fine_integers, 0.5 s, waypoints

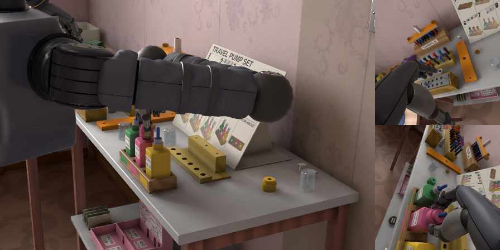R 374 -17 941, 4 -2 -100, 57 82 0, 27, tips 14 25 124, 24 67 125, 6 68 125, -10 43 56, -22 42 51. L 397 395 1081, 0 0 -100, -100 0 0, 96, tips 15 12 123, 21 -106 124, 4 -106 125, -13 -107 122, -28 -104 102. Base. Camera -428 -1013 1413, 65 68 -34, 73 -68 1
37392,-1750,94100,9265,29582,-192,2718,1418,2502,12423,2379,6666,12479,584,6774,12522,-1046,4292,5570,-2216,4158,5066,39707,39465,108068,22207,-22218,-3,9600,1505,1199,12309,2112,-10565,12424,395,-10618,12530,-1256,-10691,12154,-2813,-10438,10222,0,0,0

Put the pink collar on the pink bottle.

37410,-1533,93915,23111,20870,-617,1228,1608,4676,11814,2193,5622,12249,584,5821,12220,-1067,4320,5560,-2180,4155,5057,39726,39504,108043,22206,-22217,-1,9600,1505,1196,12309,2112,-10564,12424,395,-10617,12530,-1257,-10692,12153,-2814,-10437,10222,-17,0,1
